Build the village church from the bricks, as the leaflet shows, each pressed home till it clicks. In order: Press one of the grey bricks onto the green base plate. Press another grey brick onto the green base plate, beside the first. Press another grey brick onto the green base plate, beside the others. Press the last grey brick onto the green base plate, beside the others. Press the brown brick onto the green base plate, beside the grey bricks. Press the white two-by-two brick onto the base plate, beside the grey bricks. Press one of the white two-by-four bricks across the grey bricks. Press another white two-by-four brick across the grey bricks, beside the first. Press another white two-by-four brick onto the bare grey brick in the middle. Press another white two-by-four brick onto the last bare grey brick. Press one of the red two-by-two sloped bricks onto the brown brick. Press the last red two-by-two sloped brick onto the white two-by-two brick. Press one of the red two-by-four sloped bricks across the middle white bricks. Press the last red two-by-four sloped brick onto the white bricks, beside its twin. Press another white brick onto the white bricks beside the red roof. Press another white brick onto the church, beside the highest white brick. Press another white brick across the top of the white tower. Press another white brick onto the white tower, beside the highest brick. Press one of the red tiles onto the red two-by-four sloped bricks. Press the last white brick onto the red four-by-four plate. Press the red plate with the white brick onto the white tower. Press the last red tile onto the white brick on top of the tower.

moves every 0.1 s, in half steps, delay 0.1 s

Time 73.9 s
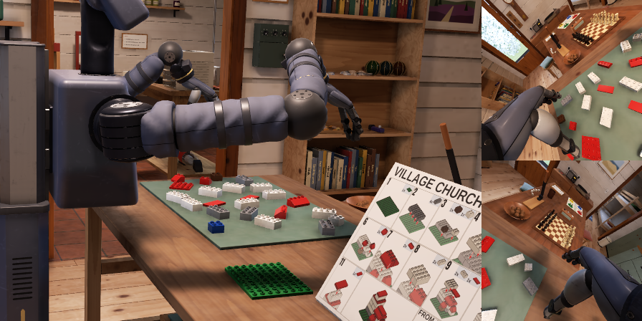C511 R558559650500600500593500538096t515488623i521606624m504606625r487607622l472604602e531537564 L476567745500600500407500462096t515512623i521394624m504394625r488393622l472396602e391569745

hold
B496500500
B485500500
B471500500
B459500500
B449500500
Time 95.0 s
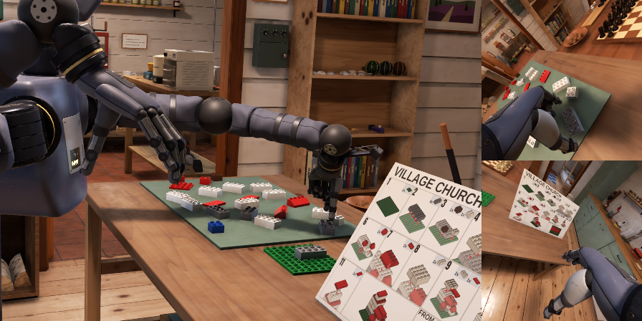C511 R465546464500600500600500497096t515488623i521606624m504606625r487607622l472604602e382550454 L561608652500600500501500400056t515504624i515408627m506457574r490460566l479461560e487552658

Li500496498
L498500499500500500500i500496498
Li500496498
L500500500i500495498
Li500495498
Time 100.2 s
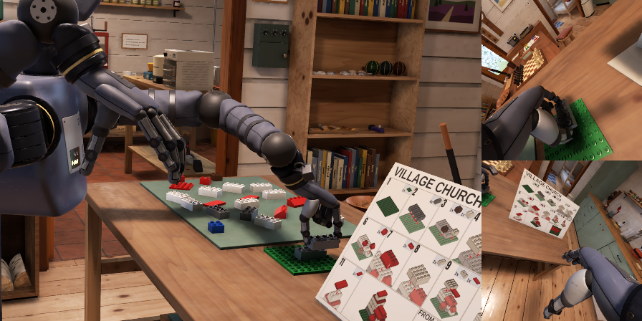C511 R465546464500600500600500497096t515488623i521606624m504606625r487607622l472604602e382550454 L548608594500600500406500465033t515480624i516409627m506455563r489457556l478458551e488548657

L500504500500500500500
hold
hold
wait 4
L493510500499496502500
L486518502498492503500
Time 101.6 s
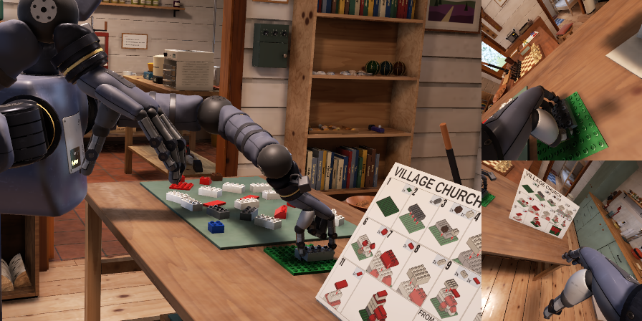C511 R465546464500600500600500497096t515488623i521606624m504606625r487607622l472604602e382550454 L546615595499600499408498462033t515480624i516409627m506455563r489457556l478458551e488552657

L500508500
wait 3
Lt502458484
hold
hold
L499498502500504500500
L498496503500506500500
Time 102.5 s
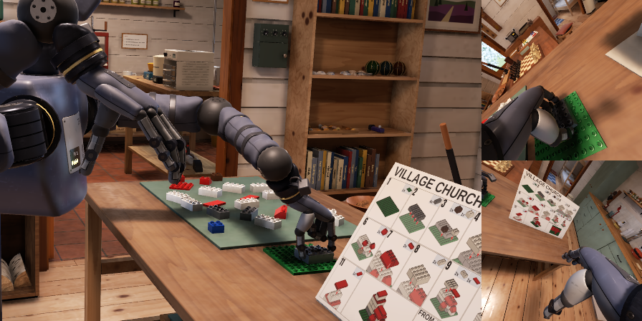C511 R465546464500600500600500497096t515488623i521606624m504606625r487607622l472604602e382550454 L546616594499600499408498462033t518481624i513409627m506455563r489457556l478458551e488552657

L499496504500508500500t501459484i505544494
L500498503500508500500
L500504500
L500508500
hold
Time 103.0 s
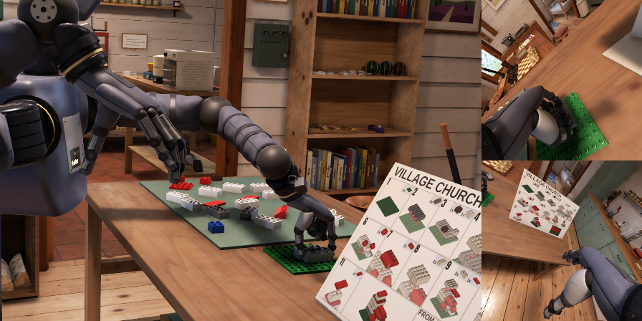C511 R465546464500600500600500497096t515488623i521606624m504606625r487607622l472604602e382550454 L546615595499600499405498467033t516480624i514409627m506455563r489457556l478458551e487552659

hold
hold
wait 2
L499514502499500502500
L499524502
L500532503499500504500
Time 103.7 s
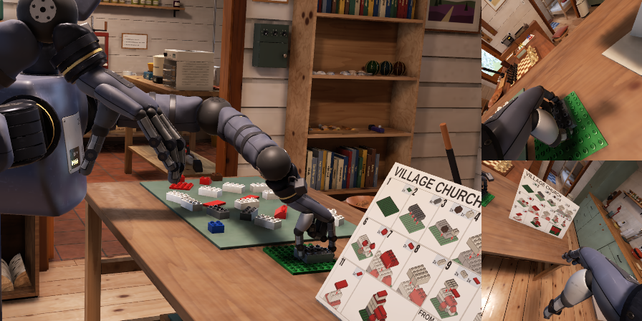C511 R464546464500600500600500497096t515488623i521606624m504606625r487607622l472604602e382550454 L545616595499600498406498467033t515480624i514408627m506455563r489457556l478458551e487553659

L500538503500500507500t504458483
L500540503
L500536503
L500520503500500503500
L500506503503500500500e500492500
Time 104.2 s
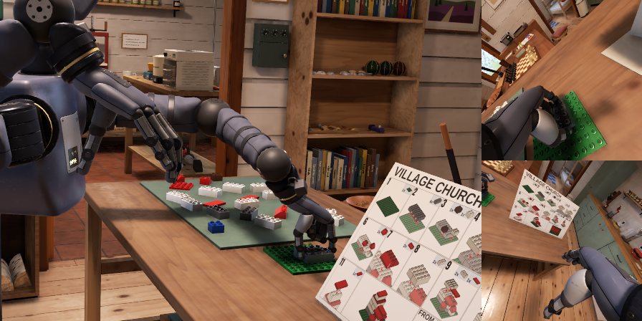C511 R464546464500600500600500497096t515488623i521606624m504606625r487607622l472604602e382550454 L545617595498600498406498467033t514479624i513407627m506455563r489457556l478458551e487554659

Re503502500 L500504503
hold
hold
hold
L500504503
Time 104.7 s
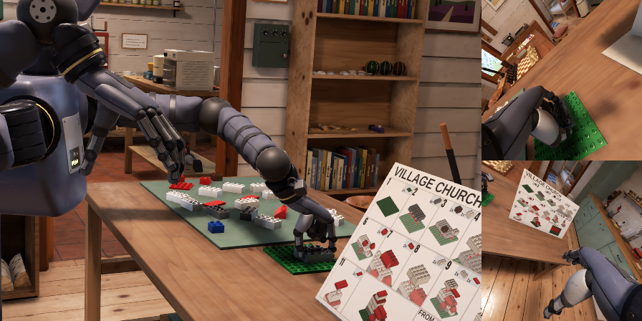C511 R465546464500600500600500497096t515488623i521606624m504606625r487607622l472604602e382550454 L545616595499600499406498467033t515479624i514407627m506455563r489457556l478458551e487553659

L502502501
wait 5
L499498502
L499494502500498500500
hold
L500500500500496500500
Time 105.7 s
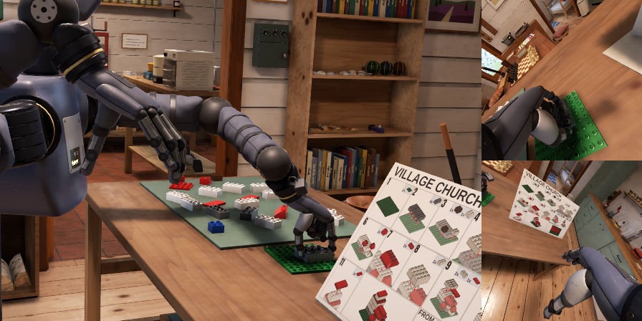C511 R465546464500600500600500497096t515488623i521606624m504606625r487607622l472604602e382550454 L545616595498600499406498466033t515479624i514407627m506455563r489457556l478458551e487552659

L500504500
L500508500
hold
hold
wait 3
L499514502
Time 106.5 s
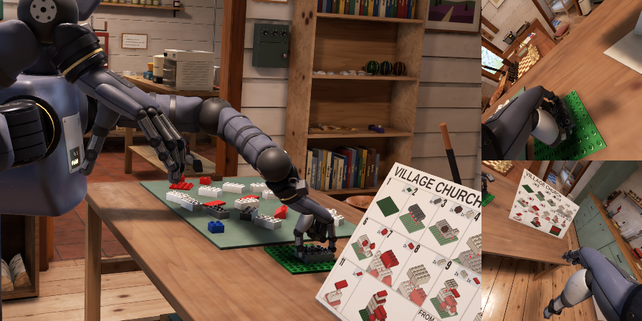C511 R465546464500600500600500497096t515488623i521606624m504606625r487607622l472604602e382550454 L545616595498600499406498465033t515479624i515407627m506455563r489457556l478458551e487553659

L499524502499500502500
L500532503499500504500
L502540501498500506500
L502542501500500507500
L502538504
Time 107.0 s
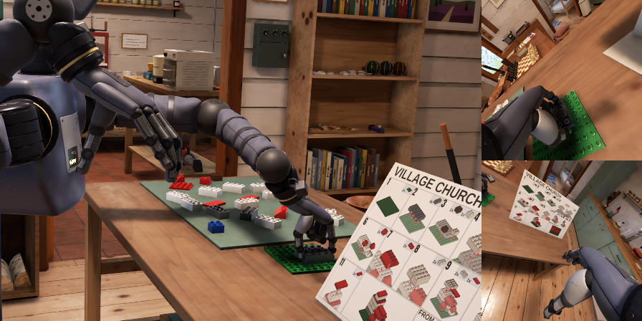C511 R463546464500600500600500497096t515488623i521606624m504606625r487607622l472604602e382550454 L545617595499600498406498465032t514479624i513407626m506455563r489457556l478458551e487554659

L501524506501500506500e501500498
L499508504500500503500
L500506503
L500506503499500502500
hold
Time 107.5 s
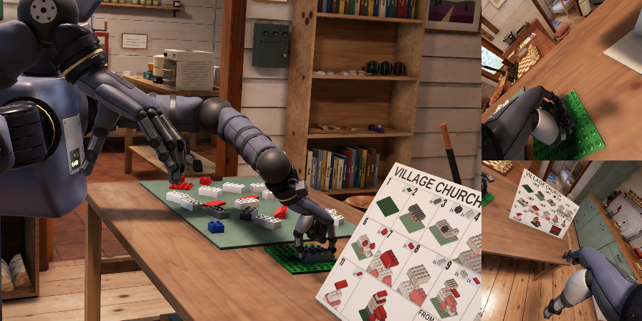C511 R465546464500600500600500497096t515488623i521606624m504606625r487607622l472604602e382551454 L545617595499600499406499465033t514479624i514407627m506455563r489457556l478458551e487553659

hold
L502504501
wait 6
L499502502t502478495i501523501
L499500502t499500500i500501500
L502498501t500502500i500499500
L500496500t500502500i500498500
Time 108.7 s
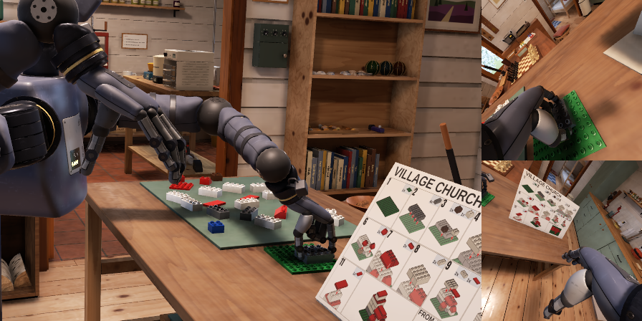C511 R465546464500600500600500497096t515488623i521606624m504606625r487607622l472604602e382551454 L545617595498600499406498465036t514481624i514405626m506455563r489457556l478458551e487552659

L500488500t500502500i500497500
L502478501t500508500i500495499m500501503r500501502l500501501
L507472508501500498500t501517500i501494499m500501506r501504504l501503503
L512474511502500497500t501515500i501496499r500501505l500502504
L511484508t501509500i501500500m500500506r500501503l501502506
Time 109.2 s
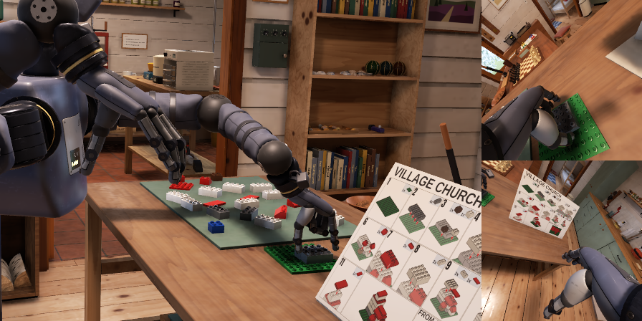C511 R465546464500600500600500497096t515488623i521606624m504606625r487607622l472604602e382551454 L546612596499600499406499465050t515493624i515399625m506456567r490459558l478460552e487551660

L505494504t500502500i500503500m500500506r500500506
Li500505500l501500504
Li500505500m500500503r500500505
Li500505500r500500502l500500502
Lt505497501i500501500m500500502
Lt530482500i502488497m500501515r500501507l500500501
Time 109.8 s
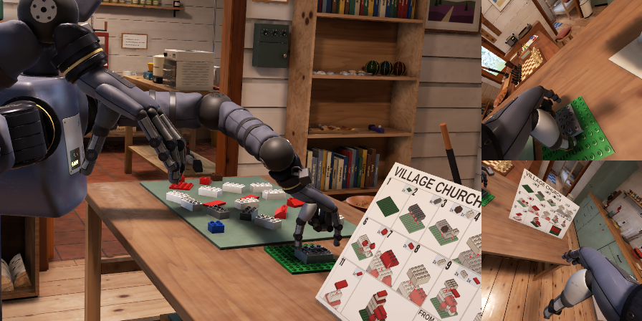C511 R465546464500600500600500497096t515488623i521606624m504606625r487607622l472604602e382551454 L547611597500600500406500465051t515498624i515406625m506457574r490460566l478461559e487550660

Lt552455488i506466486m498472545r499493532l500501514
Lt552432469i509456475m497419545r494453553l492478541
Lt522422454i509468479m499398516r494408534l481435538
Lt491436458i506484486m501420488r494407504l479421514
Lt480463475i503494494l486439489
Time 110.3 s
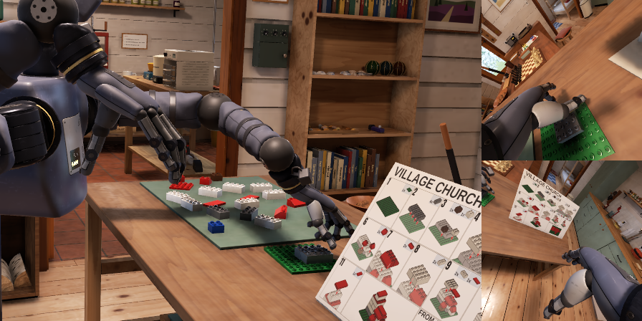C511 R465546464500600500600500497096t515488623i521606624m504606625r487607622l472604602e382551454 L547611597500600500406500465043t576434599i523364605m503388626r487419620l473442600e487550660

Lt487486492i500501501m500492494l496476486
Lt495505506i494522518m499521513r500504503l500495496
Lt495521513i491555529m499569514r502545517l503520512
Lt485535513i492580522m501597482r505588498l512561508
Lt473544503i497569509m502578455r507588461l518576479
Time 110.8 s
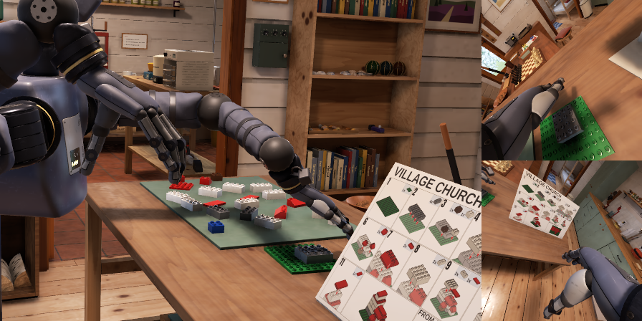C511 R465546464500600500600500497096t515488623i521606624m504606625r487607622l472604602e382551454 L547611597500600500406500465010t556404581i521380617m504378623r483373612l459385593e487550660

Lt470539494i500539498m502537454r506553446l514556459
Lt480525493l509521462
Lt490512496i500504499m501501492r500501487
Lt493504499i500503499r500500497l501500495
L500504500t497502499i500503499l500500498
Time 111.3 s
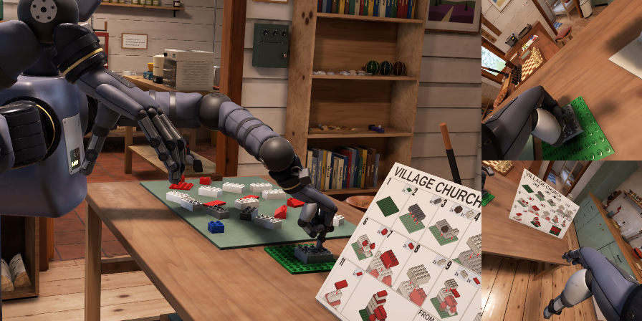C511 R465546464500600500600500497096t515488623i521606624m504606625r487607622l472604602e382551454 L547611597500600500406500465000t525454582i517449626m506456576r490460567l477461562e487550660

L500510500i500503499
L500514500
L500516500t499500499
L499518502
L499524502
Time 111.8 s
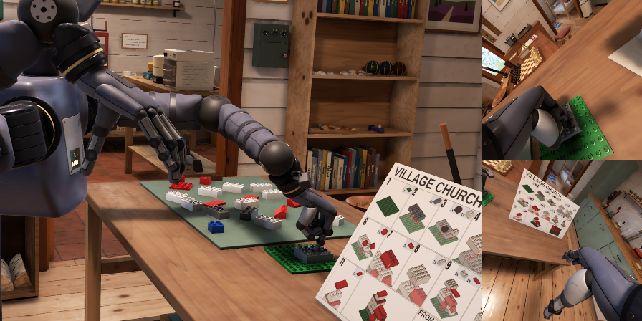C511 R465546464500600500600500497096t515488623i521606624m504606625r487607622l472604602e382551454 L548613597500600500406500465000t521456581i517454624m506456574r490460566l477461560e487551660

L497534500502500501500
L497542500
L496542499i499496502
L494542498e502510491
L494530498i499493502
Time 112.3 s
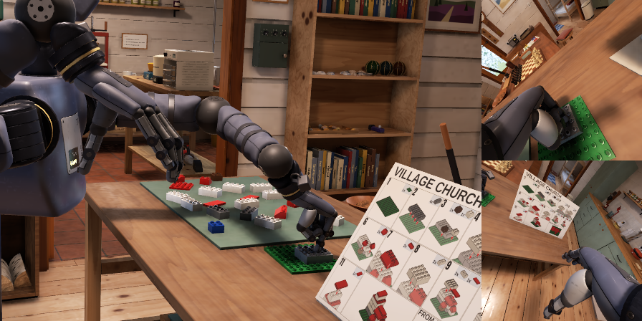C511 R464546464500600500600500497096t515488623i521606624m504606625r487607622l472604602e382550454 L548614597503600499406502465000t521456580i518457623m506456574r490460566l477461560e487552660

L494512498i499491503
L498500499i499492503
L500492500i499494502
L499490502i499493502
Li499498501
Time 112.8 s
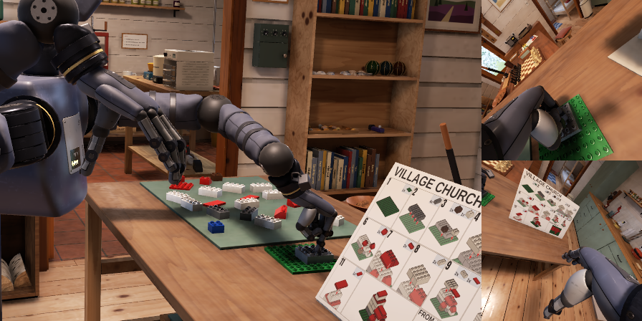C511 R465546464500600500600500497096t515488623i521606624m504606625r487607622l472604602e382550454 L548613597500600500406500465000t521456580i517451625m506456574r490460566l477461560e487551660

Li500501500
L500500500i500504499
hold
L499488502500502500500
L494466508500504500500i500501500
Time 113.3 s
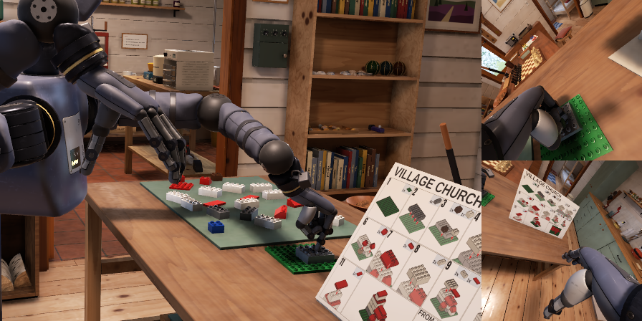C511 R465546464500600500600500497096t515488623i521606624m504606625r487607622l472604602e382550454 L547612597500600500406500465000t521456580i517451625m506456574r490460566l477461560e487550660

L481456525500512500500
L462462554500526500500
L461474558500526500500e475480586
L477488533499514502500e484488548
Le495496514
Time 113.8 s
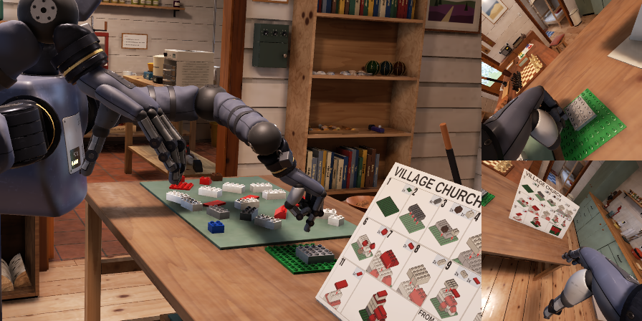C511 R465546464500600500600500497096t515488623i521606624m504606625r487607622l472604602e382550454 L541604606501600500402501479000t521456580i517452624m506456574r490460566l477461560e483545674

hold
hold
hold
L499500504
L499500504
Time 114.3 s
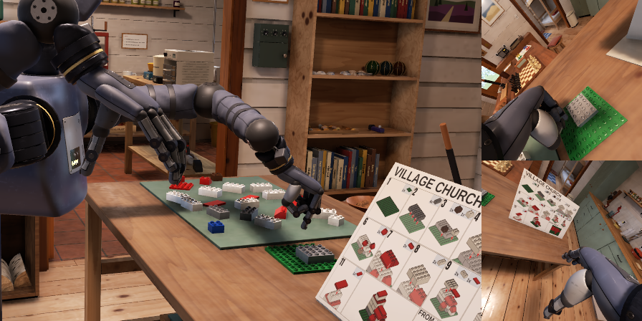C511 R465546464500600500600500497096t515488623i521606624m504606625r487607622l472604602e382550454 L540603606500600500402500481000t521456580i517452624m506456574r490460566l477461560e483545676

hold
hold
hold
Li500499500
Lt500500508i499491502
Lt498509529i497472504
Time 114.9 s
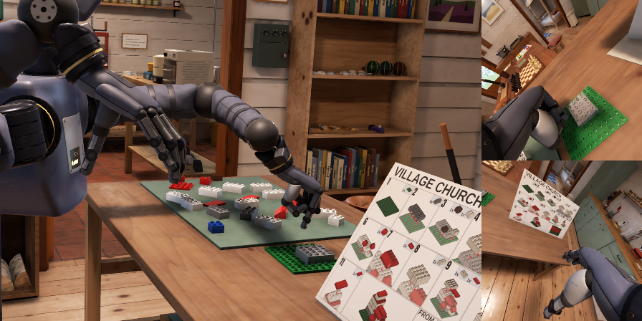C511 R465546464500600500600500497096t515488623i521606624m504606625r487607622l472604602e382550454 L540603607500600500402500481000t521456580i517452624m506456574r490460566l477461560e483545676

Lt496533543i498454502l501500500
Lt495551535i499452498
Lt497546516i501467495
Lt498529500
Lt499512497
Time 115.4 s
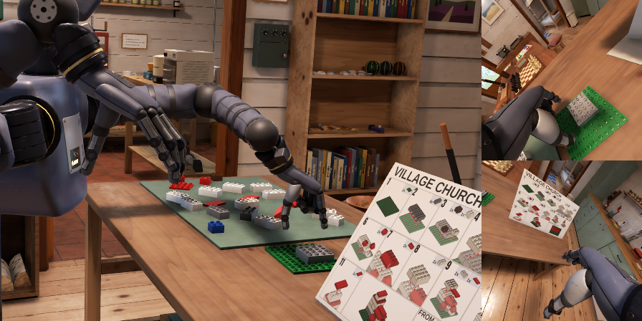C511 R465546464500600500600500497096t515488623i521606624m504606625r487607622l472604602e382550454 L540603607500600500402500481057t516500626i515399625m506456574r490460566l478461560e483545676

Li500498499
Lt500501500i500501500
L481500528500514500500t500492502i499505501
L452500569500534500500i499505501
L432498599500546500500t500493501e424494633
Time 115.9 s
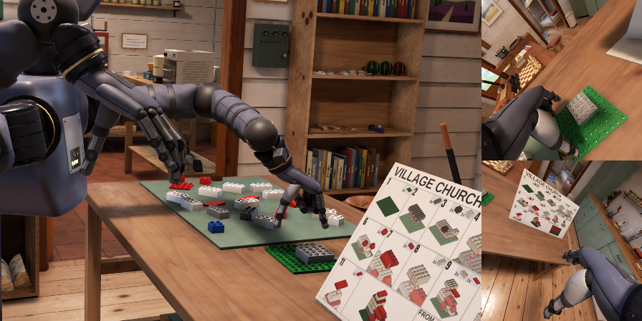C511 R465546463500600500600500497096t515488623i521606624m504606625r487607622l472604602e382550454 L539603609499600500401499485066t515510623i516401626m506456574r490460566l478461560e482545679

L425498609498550499500i500498499e405496631
L424500606500550500500i500496498e390500625
L424502603499550502500
L425500601499550502500
L426500604500550500500t500496501i500495499l501499499
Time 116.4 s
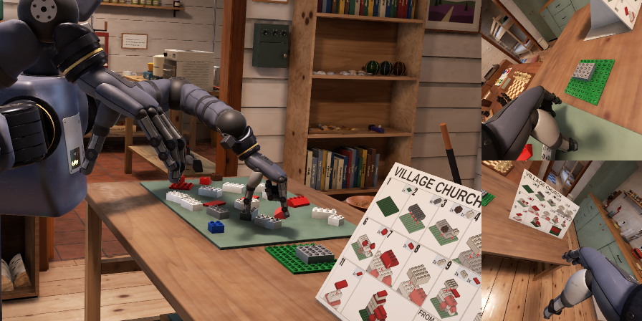C511 R465546464500600500600500497096t515488623i521606624m504606625r487607622l472604602e382550454 L520603636500600500404500529056t515503624i515407627m506456574r490460566l478461560e455545713

L427500606500550500500t500486502i500505501m500500498r500500498l501499498
L427502606499552502500t500501500i500496498m499500500r499500500l501500500
L431502598499550502500
L435504592499544502500i500494498m500500501r500500501
L449512574502536501500
